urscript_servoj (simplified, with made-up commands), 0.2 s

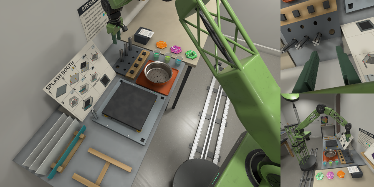R joints 7 56 73 0 52 -26, 1037 -122 246, -1 1 -100, -32 95 1, 38. Torso joints 816. Base. Camera 365 386 938, 36 -40 -84, -72 -69 2
servoj([0.1257, 0.9816, 1.2691, 0.0069, 0.8990, -0.4569])
rq_move(161)
set_torso([0.816])
set_base([0.000, 0.000, 0.0000])

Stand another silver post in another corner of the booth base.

servoj([0.1523, 1.0092, 1.1970, 0.0029, 0.9372, -0.4801])
